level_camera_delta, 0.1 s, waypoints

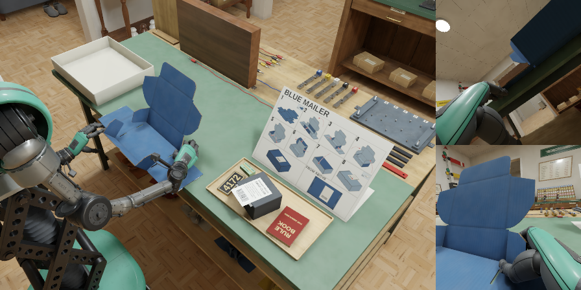R -153 1009 980, -33 61 72, 66 -40 64, 33, tips 20 38 123, 20 82 129, 4 89 126, -12 98 122, -28 98 106. L -509 1088 1122, 61 46 64, -33 89 -32, 96, tips 15 12 123, 21 -104 125, 4 -106 125, -12 -106 121, -28 -104 102. Base. Camera 1847, 0 71 71, 100 0 0

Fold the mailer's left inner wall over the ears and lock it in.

R499499501502498498481t499503497i501486495m500483498r500491500l501492503 L502500503500500500500t500499501i500498500m501499500 B500500499
